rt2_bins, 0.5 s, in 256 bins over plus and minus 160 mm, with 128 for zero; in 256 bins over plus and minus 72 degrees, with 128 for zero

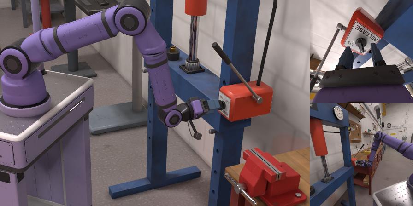R 902 201 40, 70 71 1, -51 51 -69, 47. Camera 1257 -1449 877, -30 84 -44, 94 35 3

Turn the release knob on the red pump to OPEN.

0 141 142 127 128 128 128 127
